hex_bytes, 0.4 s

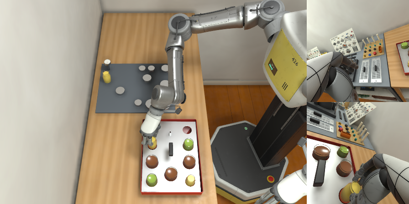R -8 1167 571, 2 100 -3, -56 -1 -83, 26, tips 15 28 134, 26 70 136, 7 71 135, -11 47 60. L 377 906 244, 0 100 0, 85 0 52, 104, tips 9 10 133, 25 -112 135, 6 -113 135, -11 -113 131. Base. Camera 1268, 0 83 55, 100 0 0

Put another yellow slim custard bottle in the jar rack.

7F37FB918800800800E2E800800800800800800800800800800800800800800800800800800000800800800800800800800800800800800800800800800
